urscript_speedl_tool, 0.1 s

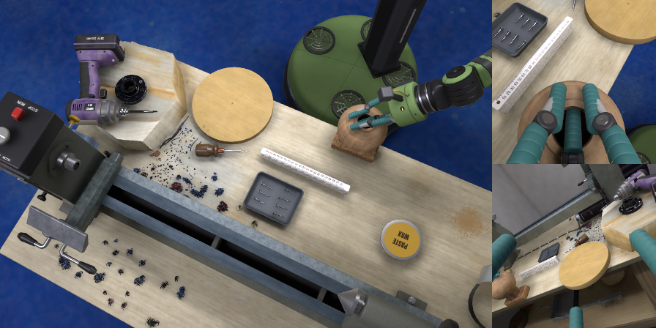R -99 868 863, -34 7 -94, -94 1 35, 102. L 186 985 412, -80 60 -5, -35 -40 84, 18. Camera 1991, -6 95 31, 100 6 0

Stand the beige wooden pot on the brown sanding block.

speedl(in_tool([0.000, 0.000, 0.000, 0.00, 0.00, 0.00]), a=5) # right
rq_move(0) # right
speedl(in_tool([0.003, 0.002, -0.015, 0.22, -0.43, -0.02]), a=5) # left
rq_move(191) # left
